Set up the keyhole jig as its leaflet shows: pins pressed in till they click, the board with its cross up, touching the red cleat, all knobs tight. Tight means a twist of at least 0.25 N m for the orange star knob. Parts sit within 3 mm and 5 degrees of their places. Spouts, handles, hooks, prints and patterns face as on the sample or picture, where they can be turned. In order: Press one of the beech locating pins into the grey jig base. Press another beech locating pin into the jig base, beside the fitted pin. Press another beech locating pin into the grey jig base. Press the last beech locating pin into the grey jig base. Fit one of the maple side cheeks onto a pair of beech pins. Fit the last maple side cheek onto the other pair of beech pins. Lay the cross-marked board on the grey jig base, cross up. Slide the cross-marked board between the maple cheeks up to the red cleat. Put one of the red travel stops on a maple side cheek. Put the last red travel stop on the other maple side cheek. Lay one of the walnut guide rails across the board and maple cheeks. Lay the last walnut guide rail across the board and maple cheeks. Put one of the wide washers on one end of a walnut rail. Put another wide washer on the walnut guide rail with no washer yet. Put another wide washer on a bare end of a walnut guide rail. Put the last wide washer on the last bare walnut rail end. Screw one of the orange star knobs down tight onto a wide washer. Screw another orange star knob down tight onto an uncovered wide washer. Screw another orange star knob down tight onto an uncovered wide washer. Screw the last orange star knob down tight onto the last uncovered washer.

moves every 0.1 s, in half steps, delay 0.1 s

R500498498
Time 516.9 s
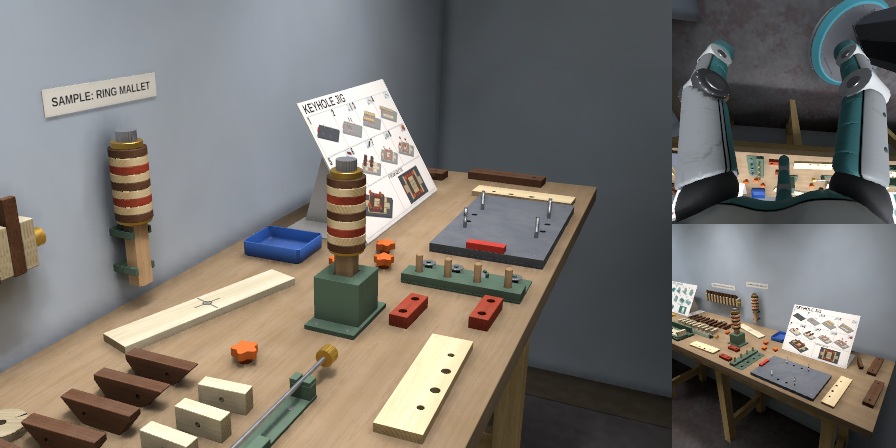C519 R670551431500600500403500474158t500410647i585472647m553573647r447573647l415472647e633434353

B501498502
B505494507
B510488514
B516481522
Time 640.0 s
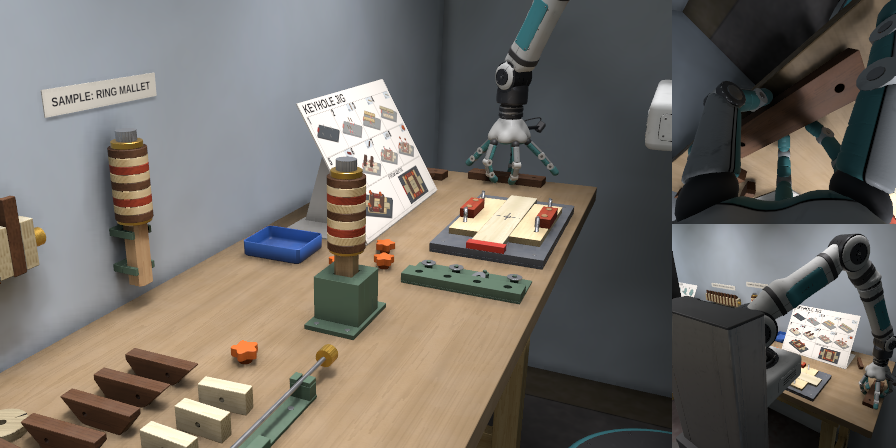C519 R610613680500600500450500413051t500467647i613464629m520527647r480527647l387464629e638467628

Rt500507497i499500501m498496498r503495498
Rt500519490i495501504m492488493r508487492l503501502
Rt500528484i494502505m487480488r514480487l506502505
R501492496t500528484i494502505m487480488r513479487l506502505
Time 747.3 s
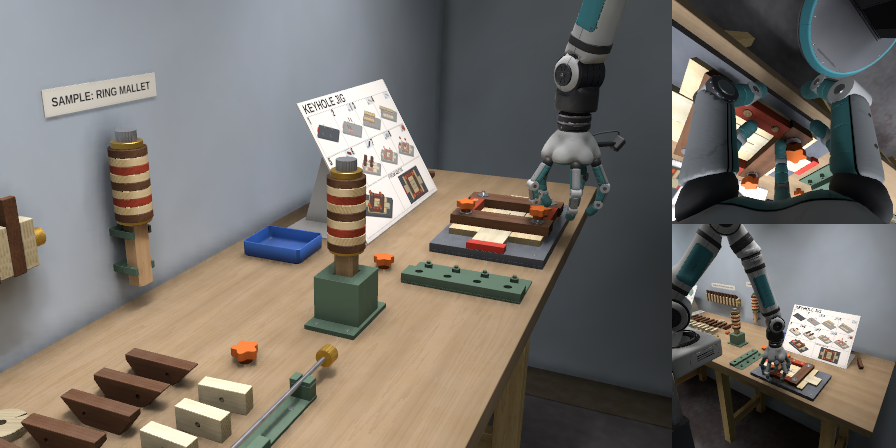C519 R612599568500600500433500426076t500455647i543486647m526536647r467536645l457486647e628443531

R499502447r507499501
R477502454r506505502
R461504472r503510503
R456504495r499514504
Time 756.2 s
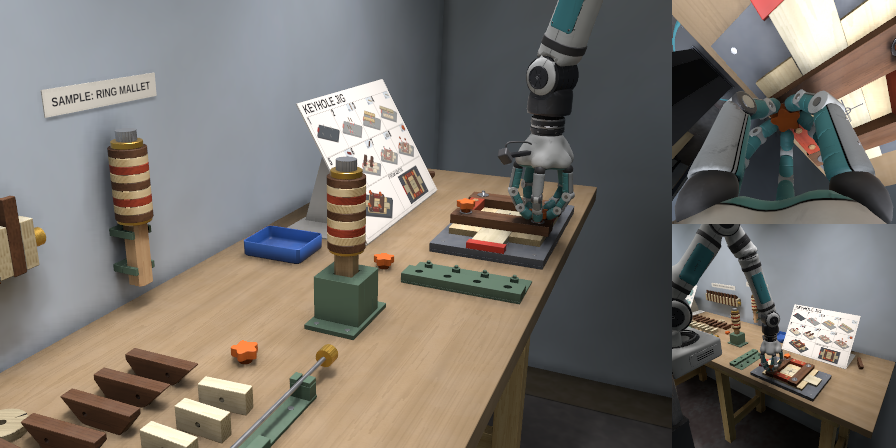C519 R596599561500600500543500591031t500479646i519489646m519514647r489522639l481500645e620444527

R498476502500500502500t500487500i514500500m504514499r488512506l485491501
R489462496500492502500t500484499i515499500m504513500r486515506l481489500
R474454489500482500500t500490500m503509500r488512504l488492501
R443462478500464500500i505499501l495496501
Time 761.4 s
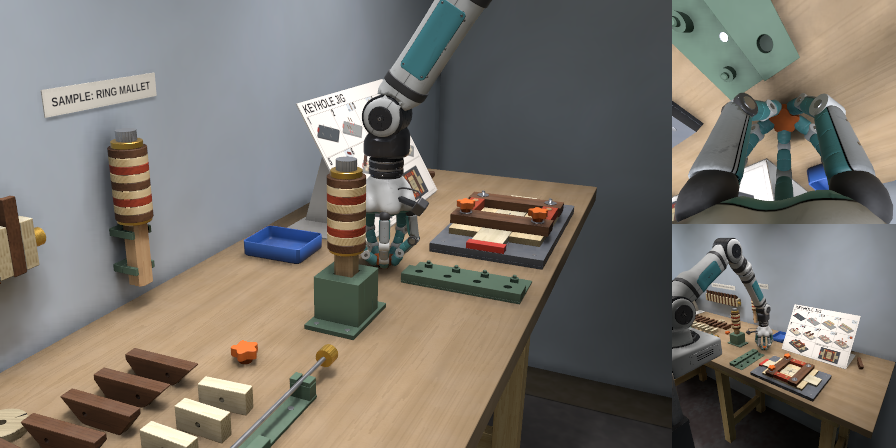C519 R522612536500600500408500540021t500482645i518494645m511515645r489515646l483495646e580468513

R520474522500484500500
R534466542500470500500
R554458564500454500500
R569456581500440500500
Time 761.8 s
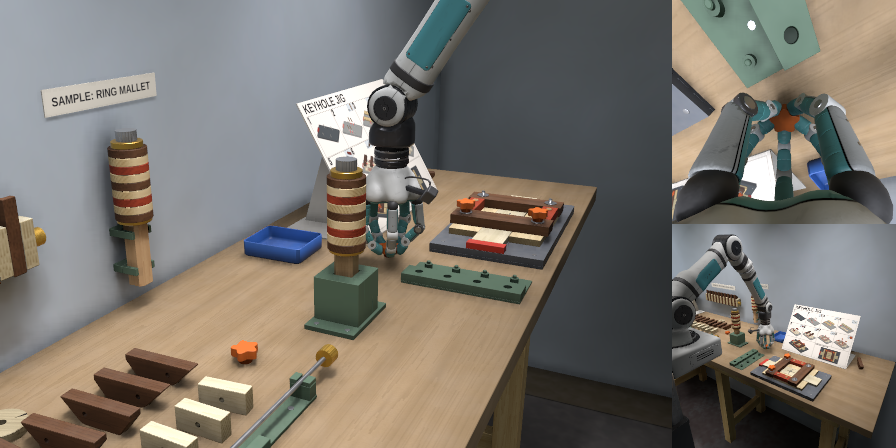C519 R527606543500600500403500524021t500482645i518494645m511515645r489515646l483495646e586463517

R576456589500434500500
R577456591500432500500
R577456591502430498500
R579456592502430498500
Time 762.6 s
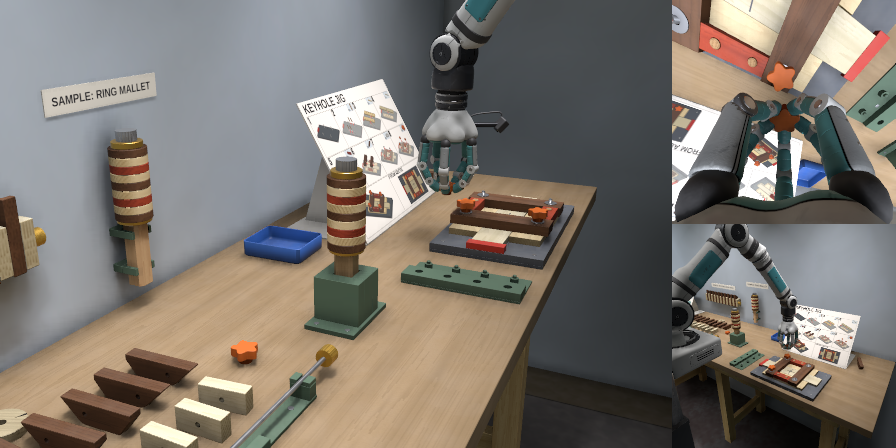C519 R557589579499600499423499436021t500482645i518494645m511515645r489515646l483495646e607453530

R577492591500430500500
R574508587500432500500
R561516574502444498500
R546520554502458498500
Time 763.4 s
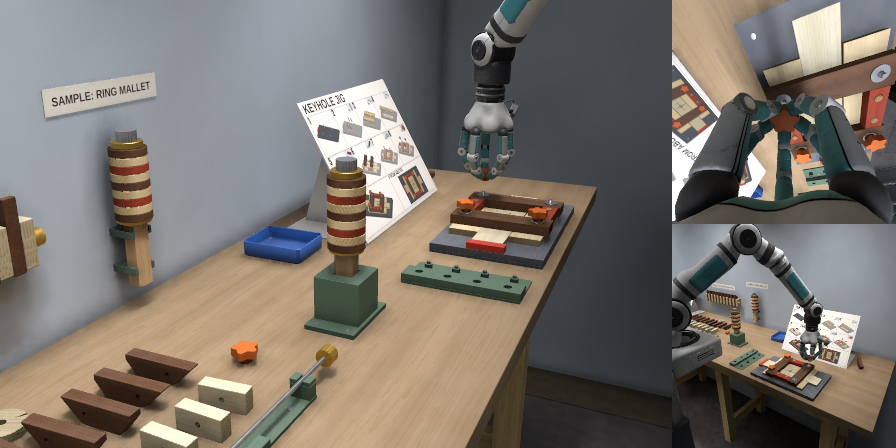C519 R580592607500600499487499401021t500482645i518494645m511515645r489515646l483495646e616459544

R500508498502500500500
R500504498
hold
R502500498
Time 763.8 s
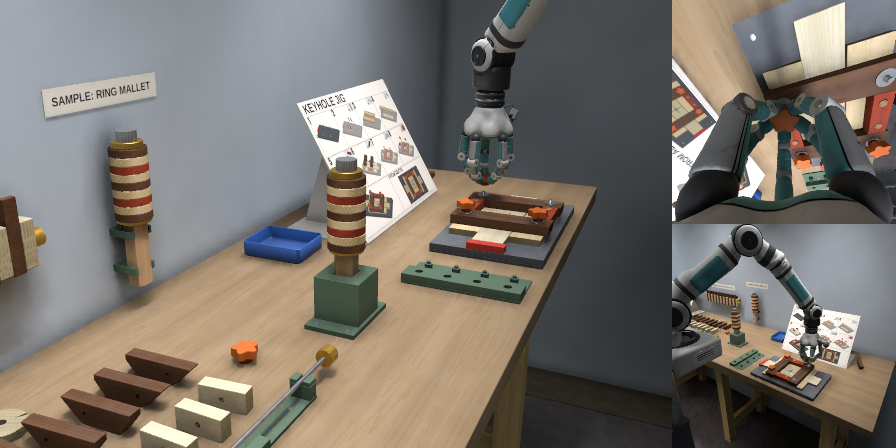C519 R580594607500600500487500401021t500482645i518494645m511515645r489515646l483495646e616459545

Ri475507483m483478482l526507482
hold
R500498498
hold
R499498496
hold
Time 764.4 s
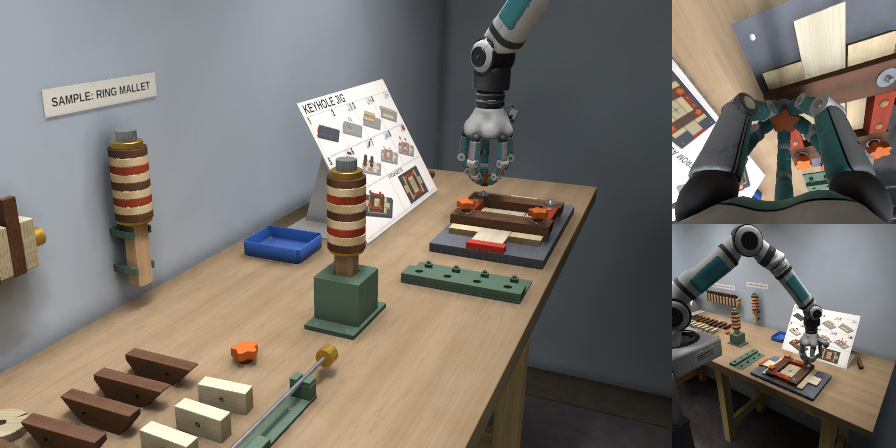C519 R580595607500600500487500401021t500482645i518494645m511515645r489515646l483495646e616459545

hold
hold
R500502498
R500506498
R500512498
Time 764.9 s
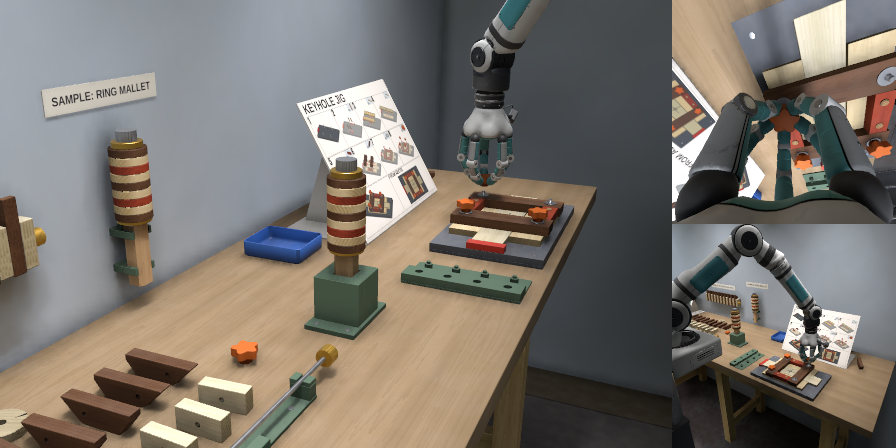C519 R579595607500600500487500401021t500482645i518494645m511515645r489515646l483495646e616460545

R502514500500504500500
R502512500500522500500
R502508498500546500500
R502504498500576500500
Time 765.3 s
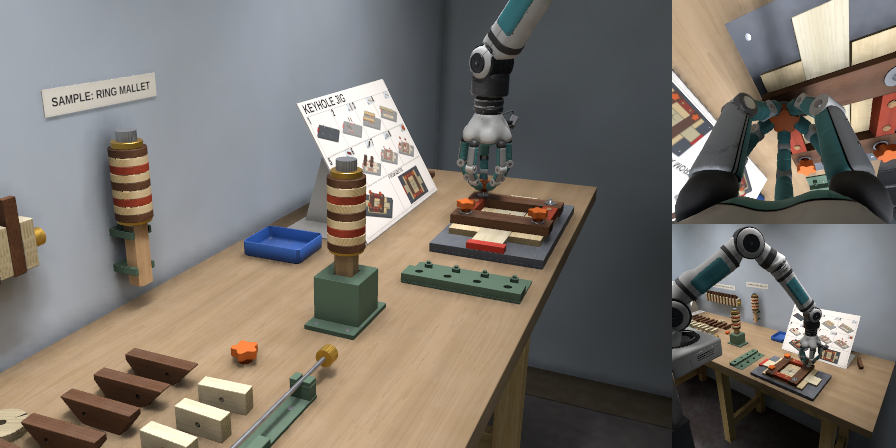C519 R579598607500600500475500403021t500482645i518494645m511515645r489515646l483495646e615462546

R500500498500594500500
R500500498500586500500i475506484r515478483
R500500498500568500500
R502500498500540500500
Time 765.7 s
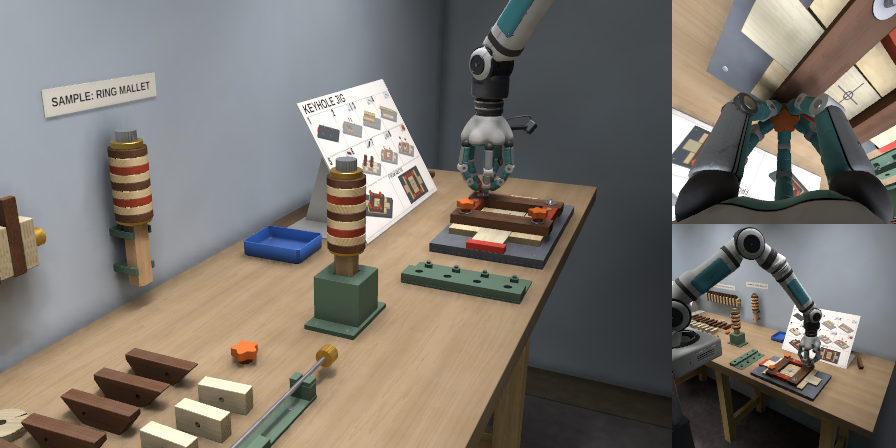C519 R579598607500600500424500434021t500482645i518494645m511515645r489515646l483495645e615462546

hold
hold
Rt500515491i480505488m486482487r512482487l521505487
R505500497t500506497i492502496m494493496r505493496l509502496
R507500497t500499500i500500501m500500501r500500501l500500501
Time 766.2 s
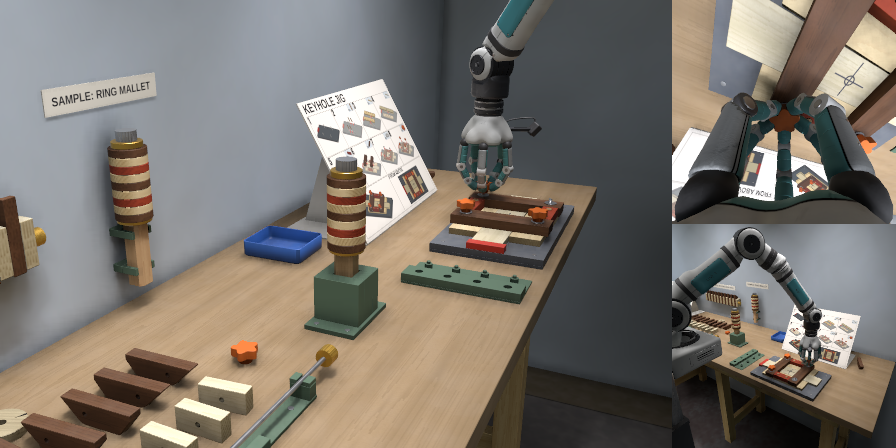C519 R580598607500600500417500444022t500482646i518494645m511515646r489515646l482494646e615462546

R509502498i501500500m500501500r500501500l499500500
R513502497m500500499r500500499
R519504496t500499500i501499499m501500499r500500499l500499499
R525504497t500497500i502499500m502500499r500500499l499498499
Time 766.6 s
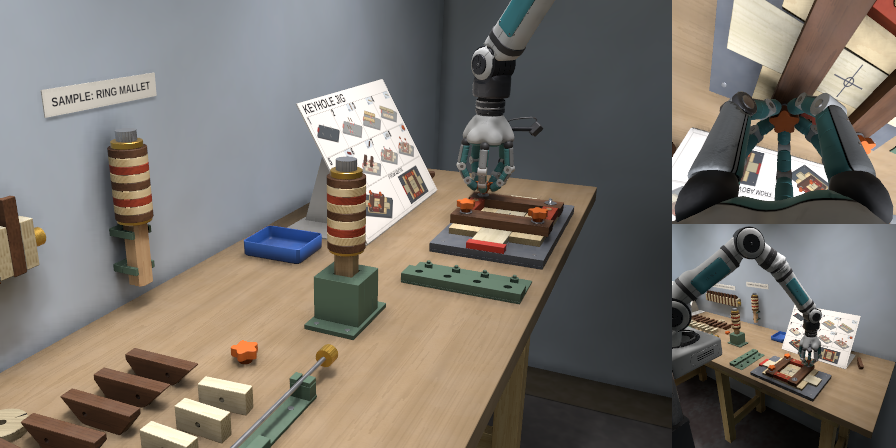C519 R581598607500600500417500444028t500480646i519494645m511519646r486519647l479497646e615461546

R529504496t500493500i506498500m506503499r498503498l495494499
R529504496t500490500i510497500m510506499r496505498l492492499
R529504498t500488501i512496501m512508500r495505498l489491499
R526504511t500488501i513496501m510510500r496505498l488495500
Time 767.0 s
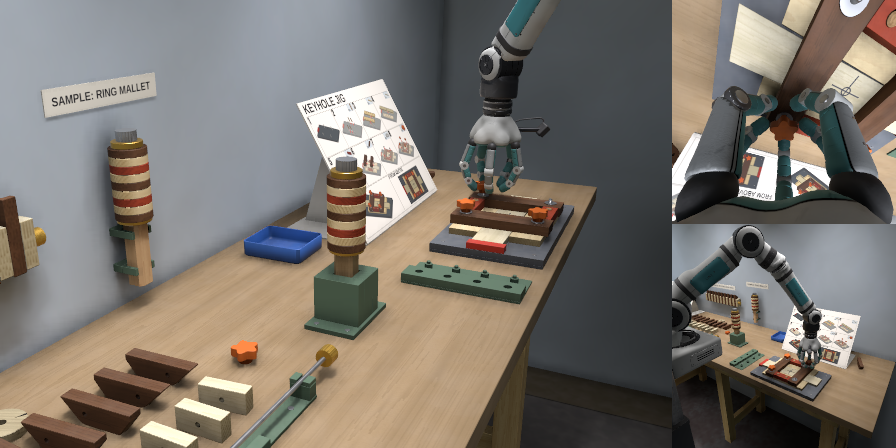C519 R585598607499600500417500444053t500470646i528491646m519526646r477533647l470489646e618460546

R525504526t500488501i513496501m507509501r496504498l489497501
R533502527t500489500i511496501m504507501r496501498l491499501
R541500519i507498500r497498498
R547498499r499496498
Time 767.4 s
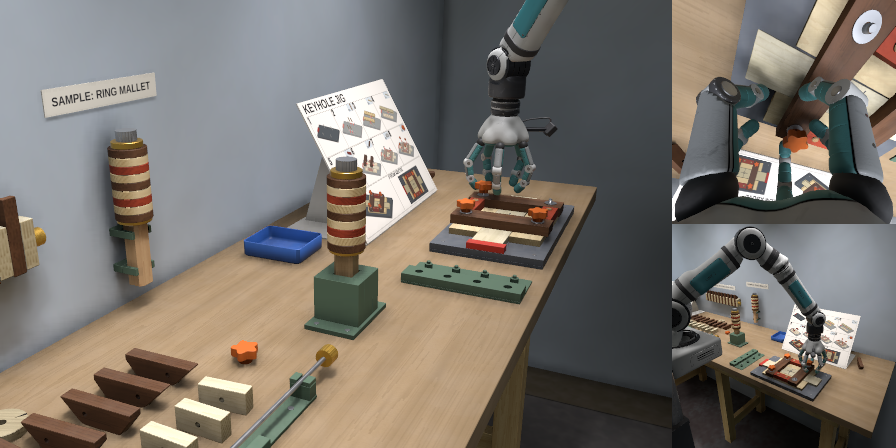C519 R591599612500600500417500444078t500456647i541487647m526536647r470542646l458486647e620462549

R545498481r502494499
R528498461r505494500
R508498449r507495500
R486500448r508498501
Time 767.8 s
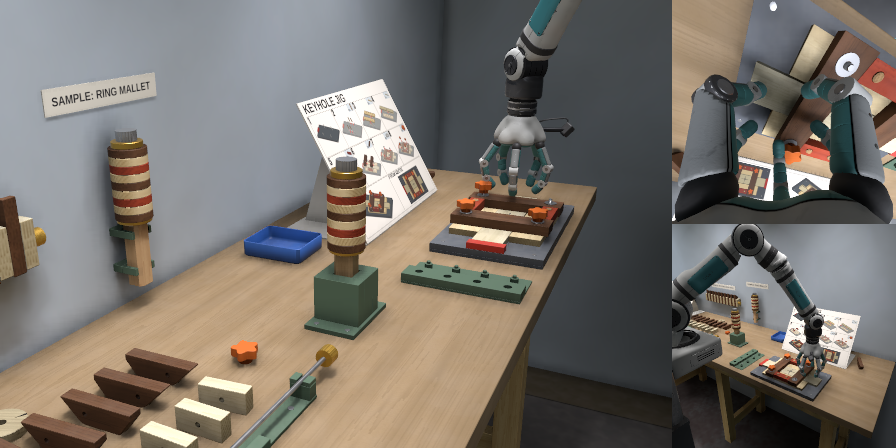C519 R597599606499600500417500445074t500455647i543486646m526536647r467529644l457486647e623457546

R466504458r507504502
R455504483r504509503
R454504505r499513504
R465504523r497514503
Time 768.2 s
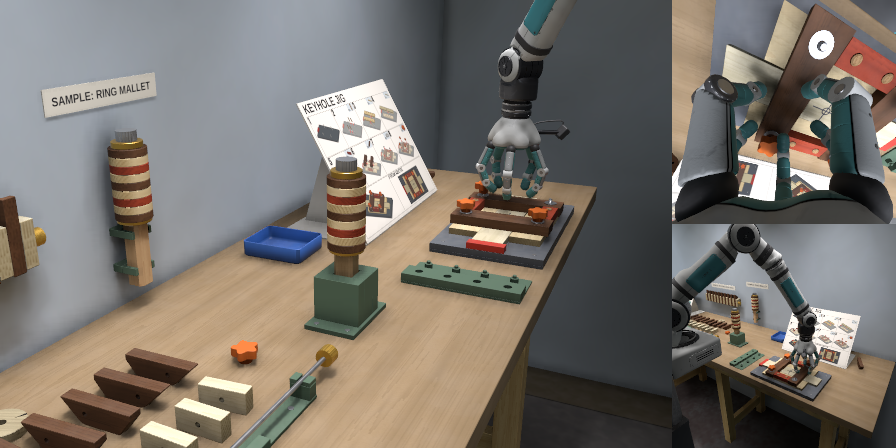C519 R590599602500600500417500444069t500455647i543486646m526536647r481532645l457486647e619458545

R477502534r493511503
R494498538r494508502
R509498537
R522498531r495500500
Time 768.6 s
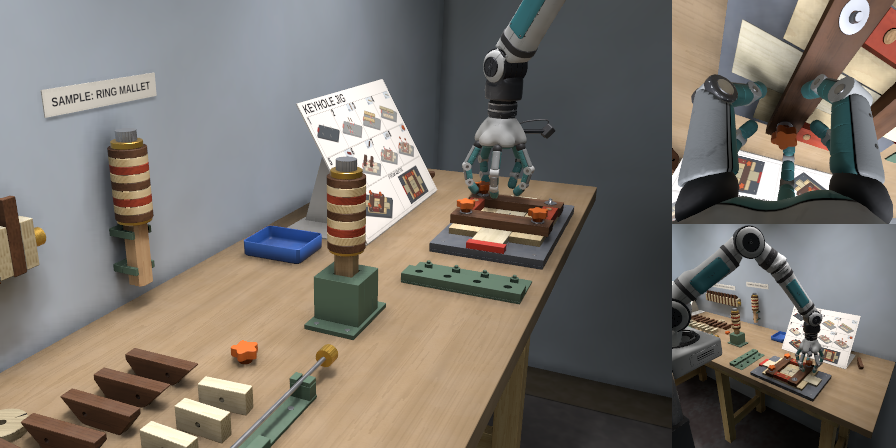C519 R587599609500600499418500443079t500455647i543486646m526536647r477547648l457486647e618461548

R534498521r496495500
R544498503r498492499
R546498485r502488499
R534498464r504487498
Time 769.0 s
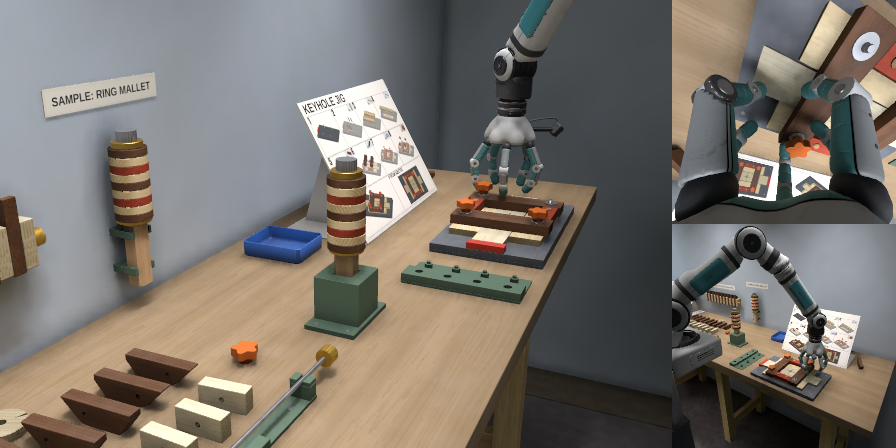C519 R595599611500600500417500444082t500455647i543486646m526536647r465544648l457486647e622460549

R517498448r509488498
R492500447r507492498
R471502453r508500500
R456504475r505506501
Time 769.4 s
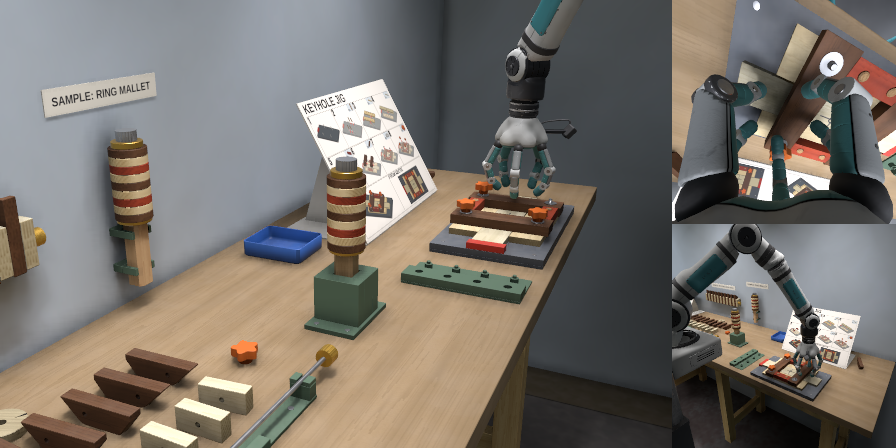C519 R595599602499600500417500445067t500455647i543486646m526536647r473521643l457486647e622456545

R453504499r501512503
R462504519r497515504
R475502532r493514504
R490500539r492511503
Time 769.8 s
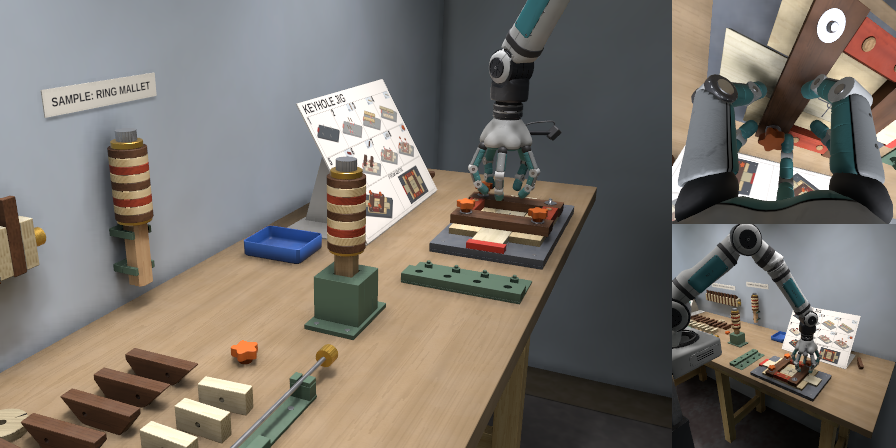C519 R587600604500600500418500443072t500455647i543486646m526536647r481537646l457486647e618460546

R504498540r491505502
R520498533r491500501
R532498525r493496500
R541498508r496493499
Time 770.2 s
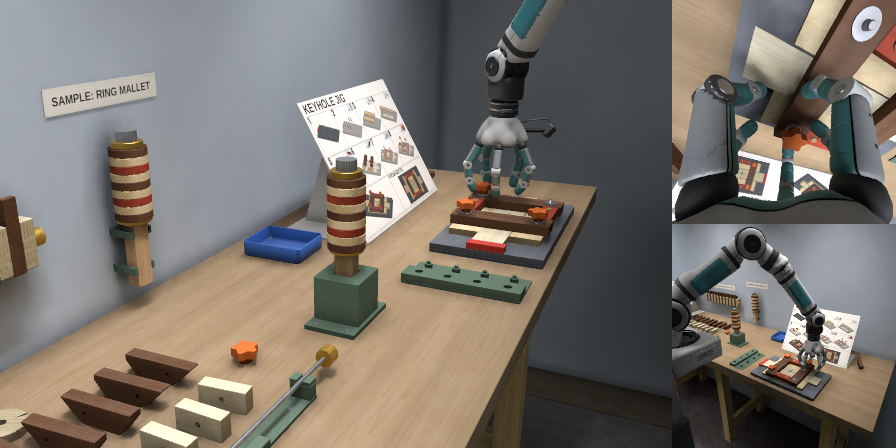C519 R590600611500600500418500443081t500455647i543486646m526536647r471547648l457486647e620462549

R545498491r500490499
R539498469r503489499
R522498453r508490499
R497500446r509493499
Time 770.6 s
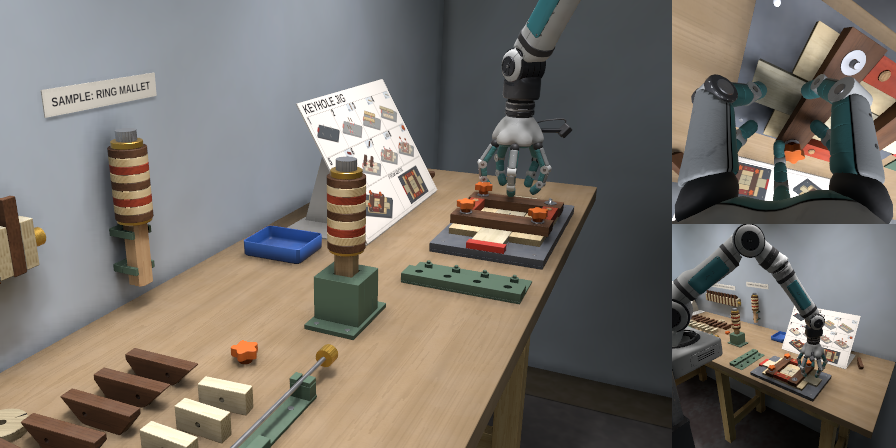C519 R597599608500600500417500445076t500455647i543486646m526536647r464532646l457486647e623458547

R475502450r510499499
R459504469r506506501
R453504492r502512503
R458504514r497515504
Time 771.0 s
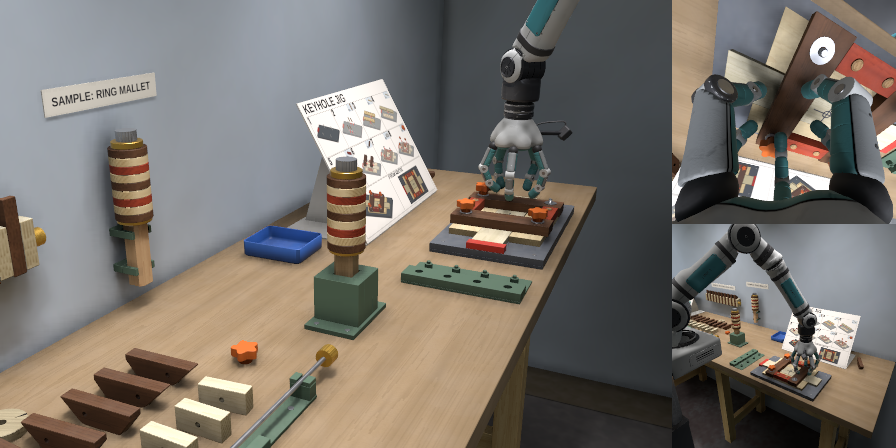C519 R591599601499600500417499444066t500455647i543486646m526536647r481526644l457486647e620457545

R470504529r494515503
R486500538r492511502
R500498539r494508501
R518498534r491502501
